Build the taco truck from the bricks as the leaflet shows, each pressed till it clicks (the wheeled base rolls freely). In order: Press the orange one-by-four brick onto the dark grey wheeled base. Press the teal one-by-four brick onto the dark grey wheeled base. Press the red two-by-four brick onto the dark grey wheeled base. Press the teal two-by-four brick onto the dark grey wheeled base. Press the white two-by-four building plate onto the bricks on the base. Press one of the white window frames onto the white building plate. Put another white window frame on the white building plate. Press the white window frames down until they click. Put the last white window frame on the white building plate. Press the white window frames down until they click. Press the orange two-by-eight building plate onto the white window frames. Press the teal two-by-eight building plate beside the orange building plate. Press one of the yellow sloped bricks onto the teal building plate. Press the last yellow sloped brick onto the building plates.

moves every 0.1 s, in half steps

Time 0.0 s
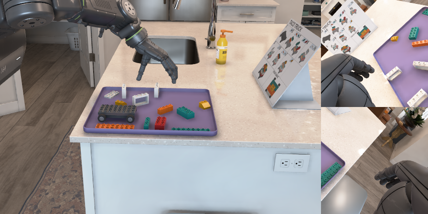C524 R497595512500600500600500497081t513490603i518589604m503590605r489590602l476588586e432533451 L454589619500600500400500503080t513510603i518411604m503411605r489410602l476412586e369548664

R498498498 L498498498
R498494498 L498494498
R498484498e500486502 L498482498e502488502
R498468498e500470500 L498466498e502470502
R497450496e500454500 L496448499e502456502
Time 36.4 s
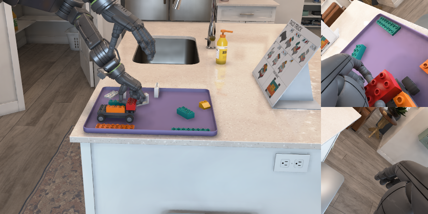C524 R483565471500600500599500486081t513490603i518589604m503590605r489590602l476588586e410504418 L475637563500600500400500504017t514481591i515442592m506462553r492464547l482465543e412561620

L490498498500496500500
L490502498
L491506497
hold
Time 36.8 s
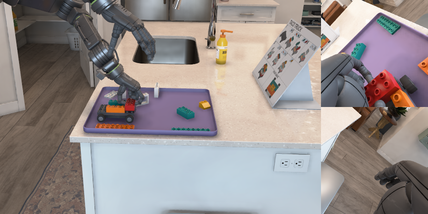C524 R483565471500600500599500486081t513490603i518589604m503590605r489590602l476588586e410504418 L474637562500600500400500503017t514481591i515442592m506462553r492464547l482465543e412561620

L496506499
L498504498
L498504498
L498504498
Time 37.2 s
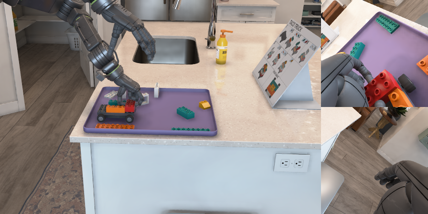C524 R483565471500600500599500486081t513490603i518589604m503590605r489590602l476588586e410504418 L474638562500600500400500503017t514481591i515442592m506462553r492464547l482465543e412562620

hold
L498502498
hold
hold
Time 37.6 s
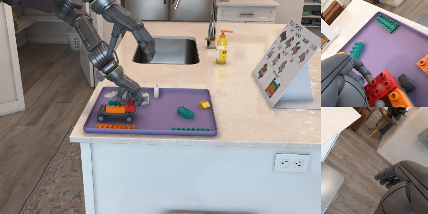C524 R482565471500600500599500486081t513490603i518589604m503590605r489590602l476588586e410504418 L474639562500600500400500503017t514481591i515442592m506462553r492464547l482465543e412562620

L498506500t501485494i502516493
L498510500t502478490i504522488
L498514500i504522487
L498518500t503476489i505524487
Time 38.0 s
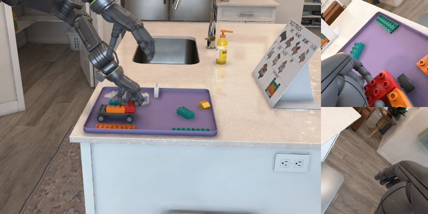C524 R482565471500600500599500486081t513490603i518589604m503590605r489590602l476588586e410504418 L474639562501600500400501503017t514481591i514442591m506462553r492464547l482465543e412562619

L498522500
L498526500
L498524500
L496526501
